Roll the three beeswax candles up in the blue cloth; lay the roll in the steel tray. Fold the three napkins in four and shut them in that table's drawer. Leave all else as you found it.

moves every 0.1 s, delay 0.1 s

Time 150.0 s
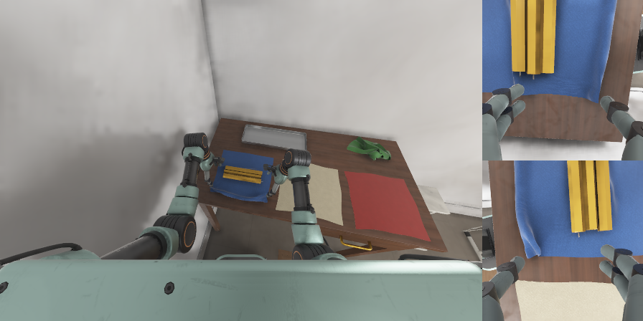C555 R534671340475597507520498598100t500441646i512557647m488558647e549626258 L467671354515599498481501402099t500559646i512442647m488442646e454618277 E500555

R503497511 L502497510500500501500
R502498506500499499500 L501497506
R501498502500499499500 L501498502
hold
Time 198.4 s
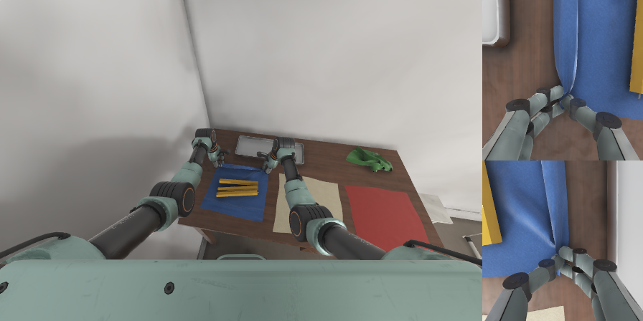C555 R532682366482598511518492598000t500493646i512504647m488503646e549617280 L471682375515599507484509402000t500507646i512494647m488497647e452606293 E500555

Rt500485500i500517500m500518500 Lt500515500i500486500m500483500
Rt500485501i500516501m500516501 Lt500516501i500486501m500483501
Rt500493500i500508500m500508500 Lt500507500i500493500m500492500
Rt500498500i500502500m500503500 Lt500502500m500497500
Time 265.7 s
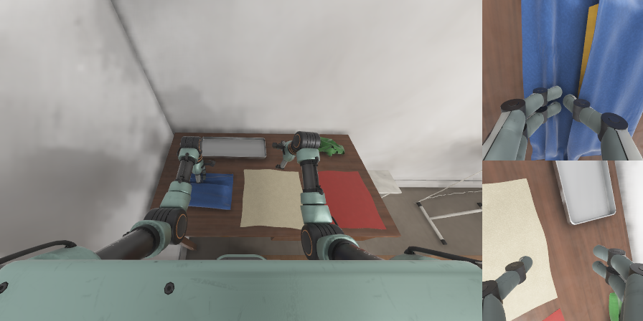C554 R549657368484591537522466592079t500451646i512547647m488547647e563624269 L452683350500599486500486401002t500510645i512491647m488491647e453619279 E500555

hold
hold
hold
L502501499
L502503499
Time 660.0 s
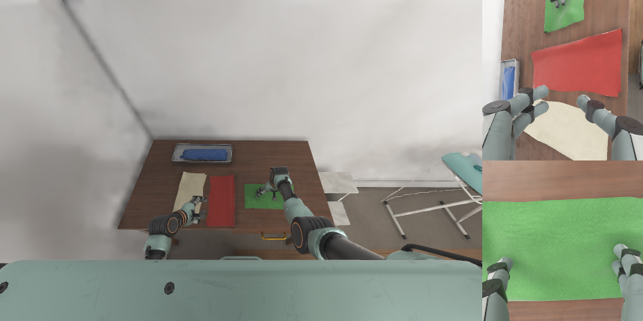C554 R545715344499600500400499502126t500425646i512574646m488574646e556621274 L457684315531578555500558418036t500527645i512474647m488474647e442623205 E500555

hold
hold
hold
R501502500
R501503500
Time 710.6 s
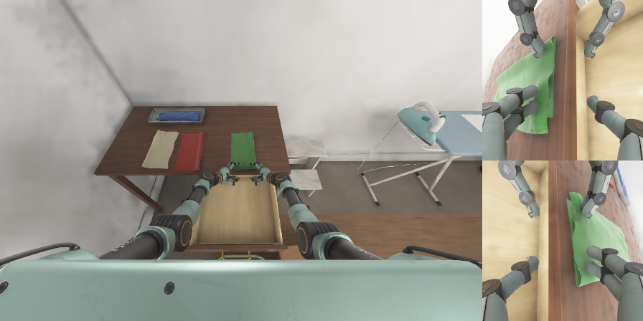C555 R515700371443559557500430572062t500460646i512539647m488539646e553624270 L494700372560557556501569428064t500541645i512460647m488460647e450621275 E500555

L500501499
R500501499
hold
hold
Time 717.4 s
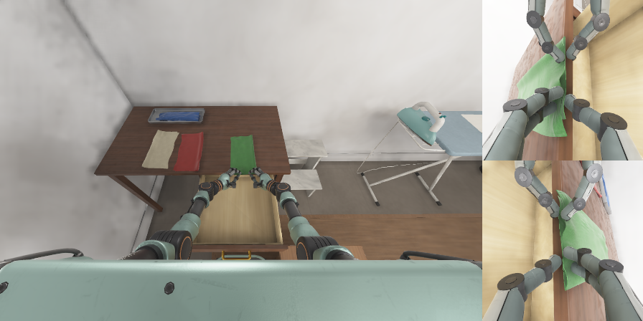C554 R515698367444547568500418557004t500491645i512507647m488518647e552627261 L494698367560545566500583444002t500509646i512493647m488486648e451626264 E500555

Rt500505500i500493499 Lt500494500i500506499m500507499
R499503500t500506500i500494499 Lt500494499i500506499m500503499
Rt500504498i500494497m500497499 Lt500493497i500508497m500508498
Rt500511494i500488494m500491497 Lt500487493i500513494m500513495
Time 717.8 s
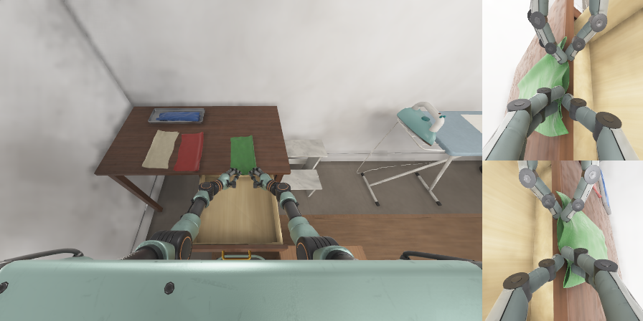C554 R515698367444547568500418557001t500494647i512506649m488518647e552627261 L494698367560545566500583444000t500506647i512494649m488487648e451626265 E500555

Rt500516491i500483492m500487496 Lt500481489i500518491m500518492
Rt500517491i500482492m500487496 Lt500482490m500517493
hold
Ri500482491
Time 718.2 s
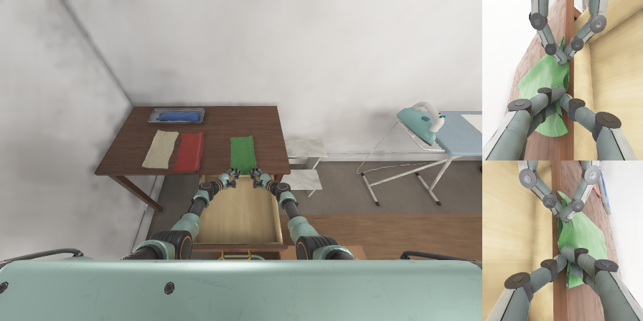C554 R515698367444547568500418557000t500499644i512504648m488514646e552627262 L494697367560544566500583444000t500504645i512495648m488489648e451625265 E500555

R500504499500500500500
Ri500488494
hold
R501503499i500489494 L500503499i500516492
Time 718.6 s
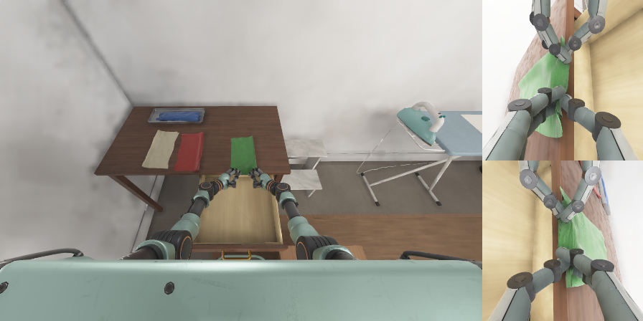C554 R514698367444547568500417556000t500501643i512500646m488514646e552627262 L494697367560544566500583444000t500504645i512495648m488489648e451625265 E500555

R501500499t500505497i500494496m500491497 L500501499498500500500t500490494i500511494m500512495
R501498500499500500500t500495501i500503499m500494500 L499498499t500498498i500503497m500507497
R500497501498500500500t500485502i500513500m500501500 L499498499498500500500t500510500i500492498m500498499
R500498501498500500500t500488503i500510501m500497501 L499499500497500500500t500506501i500496499m500501500
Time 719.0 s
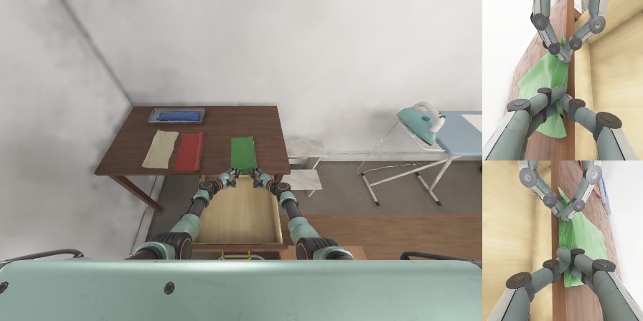C555 R515697367444548567500419558000t500496643i512504645m488512646e552627260 L494696367560547565500581441000t500508645i512493646m488490646e451626263 E500555

R500500500498500500500t500479503i500519501m500505500 L500501502t500515501i500487500m500492500
R501501501498500500500t500491502i500508501m500502501 L500502502498500500500t500506500i500494500m500497500
R501502502498500500500t500491500i500509500m500508500 L499502502498500500500t500509500i500491500m500491500
R501502502498500500500t500497500i500503500m500505500 L499502502498500500500t500502500i500497500m500496500
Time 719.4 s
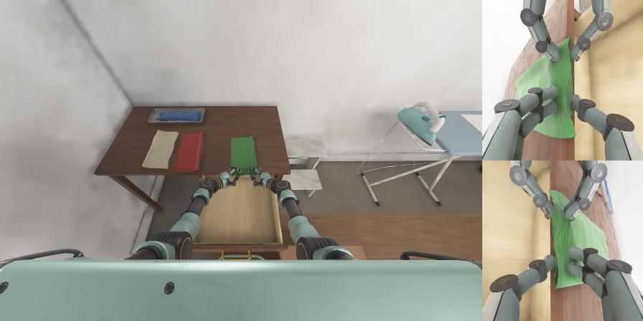C555 R515697367444550566500420560017t500482646i512516646m488515647e552627261 L494697367560548563500579439015t500517645i512484646m488485647e451626264 E500555

R501502502498500500500t500494500i500507500m500508500 L499503502498500500500t500507500i500493500m500492500
R501502501498500500500t500497500i500504500m500504500 L499502502498500500500t500503500i500496500m500496500
R501502501498500500500t500494500i500507500m500507500 L499502501498500500500t500507500i500492500m500493500
R501503502498500500500 L500503501497500500500
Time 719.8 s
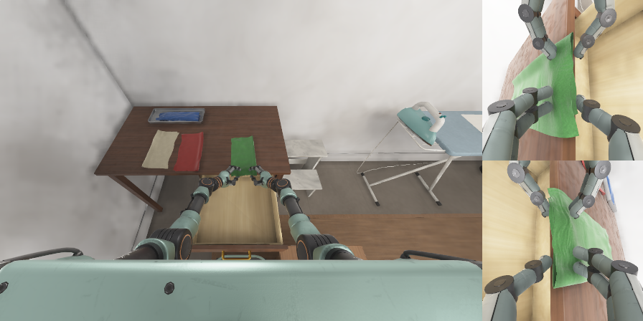C555 R515697368444552564500423563031t500475646i512523646m488523647e553627263 L494698368560551561500577436030t500524646i512477646m488477647e451625266 E500555

R500504502497500500500 L500505501i500496500m500496500
R500506501 L499506501498500500500
R500505500498500500500 L499506500498500500500
R501505499498500500500 L500505500498500500500
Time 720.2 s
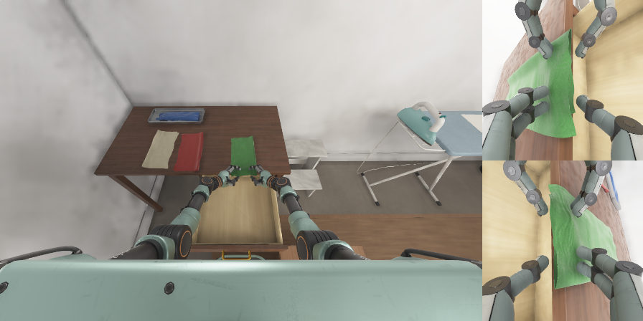C555 R515699369444555562500425566036t500473646i512526646m488526647e553626265 L494699369560553560500575434035t500527646i512474646m488474647e450624269 E500555

hold
hold
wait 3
R499502500m500499500 L500502499m500502500
R499503500 L500503499
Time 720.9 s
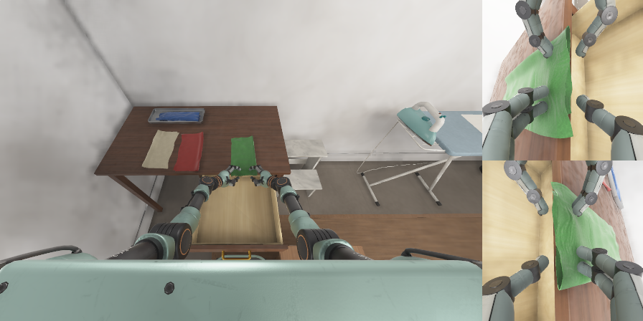C554 R516700369444555562500425566036t500473646i512526646m488527647e553626266 L494700369560553559500574433036t500527646i512474646m488473647e450624269 E500555

L500503500
R500503499m500498499 L500503500m500503499
R500504500 L500503500499500500500
Rm500497499 Lm500504499
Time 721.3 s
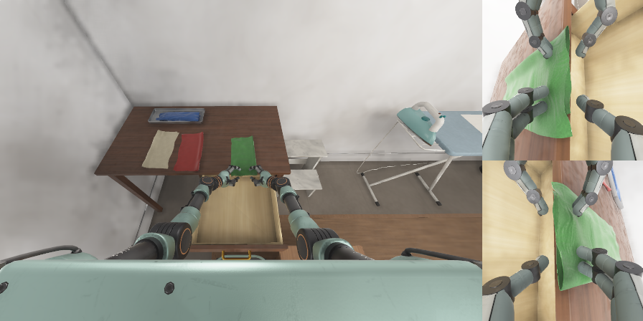C554 R516700369444555562500425566037t500473646i512526646m488528647e553625267 L494700369560553560500574433036t500527646i512474646m488472647e450624270 E500555

hold
Rm500496500
Rm500495500 L500504500m500505499
hold
hold
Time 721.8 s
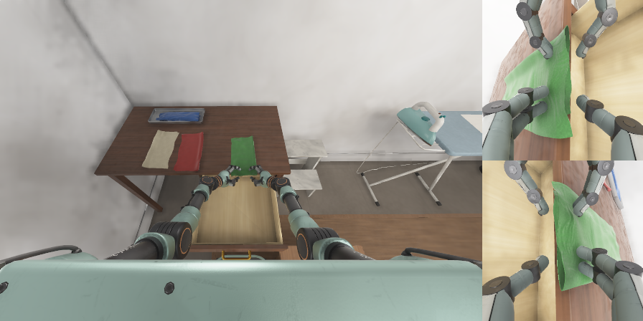C554 R515700369444555562500425566037t500473646i512526646m488528647e553625267 L494700369560553559500574433036t500527646i512474646m488473646e450623271 E500555

Rm500494499 L500504499m500505500
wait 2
Rm500494499 Lm500506500
Rm500493499 L500503499
Rt500503500i500499500m500497500 L500503499500500500500t500497500i500501500m500503500
R500504499500499500500t500508498i500495499m500494499 L500504499501500500500t500492498i500506499m500506498
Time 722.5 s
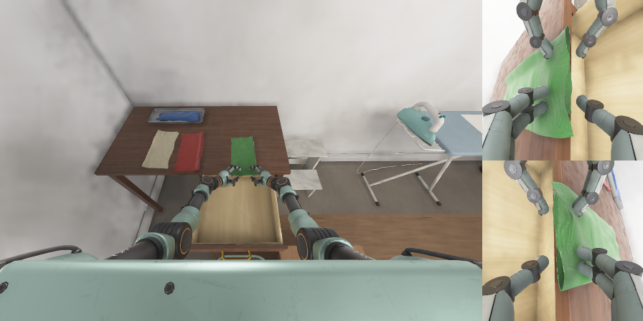C554 R515700369444555562500425566036t500474646i512526646m488527647e553625267 L494700369560553560500575433035t500526646i512474646m488473647e450624270 E500555

R500503498501499500500t500501500i500499500m500499500 L500503499502499500500t500499500i500501500m500502500
R500502498502500500500t500505499i500496499m500494499 L500503498503500500500t500495499i500504500m500507499
R500502498502500500500t500502501i500498501m500499500 L500502497503500500500t500498501m500501500
R499501497503500500500i500496501m500499500 L500501497502500500500t500497500m500504499
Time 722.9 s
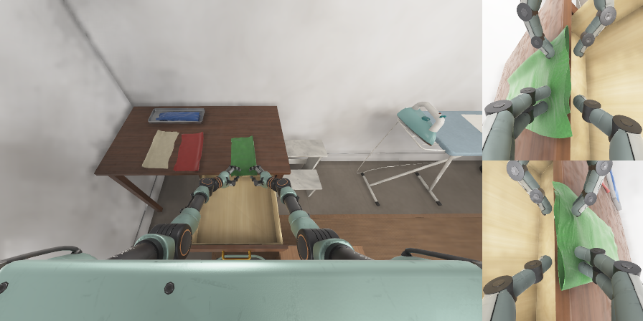C555 R515700369444553563499423564028t500479645i512522646m488527647e553626266 L493700368560551562500577437028t500521645i512478646m488474647e450624268 E500555

R500501497503500500500t500503501i500496501 L500501497503500499500t500494498i500505499m500508498
R500500498503500500500t500501500i500499500m500499500 L500500498503500500500t500498500i500504500m500506499
R500499499503500500500t500506498i500496499m500494499 L500500498503500500500t500497500i500504500m500510500
R500499498503500500500t500503500i500496500m500496500 L500500498503500500500t500499501i500503500m500504500
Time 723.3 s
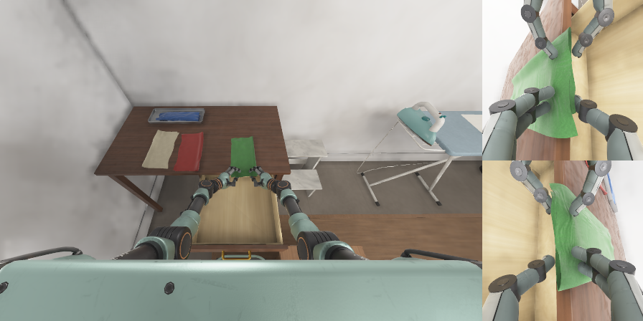C554 R515700368444550566499420560024t500482645i512519647m488526647e553626264 L494699368560548564500580440020t500517645i512482646m488478646e450625267 E500555

R500500498503500500500t500504500i500495500m500489500 L500501498503500500500t500497501i500504500m500505500
R500500498503500500500i500495500m500488500 L500501498503500500500t500497501m500506500
R499501498503500500500t500504500i500495500m500488500 L501501498t500496501i500504501
R499502498t500503499i500497499m500497499 L501501498501500500500i500504501m500506500
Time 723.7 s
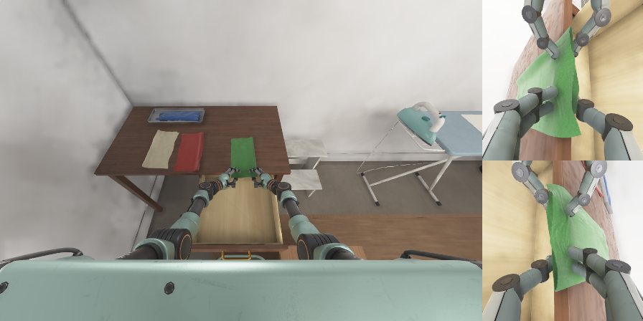C554 R515699367444547568499418557012t500486645i512513647m488518648e553627262 L494699367560546566500582443013t500514646i512486646m488481648e451625266 E500555

R499502498t500508497i500494498m500494497 Lt500494500i500504500m500507499
R500501498t500504501i500495500m500497499 L500501499t500494500i500506500m500508499
Rt500502501m500498499 Lt500494500i500506500m500503499
R500501499t500501502i500497501 L501502498t500494500i500505500
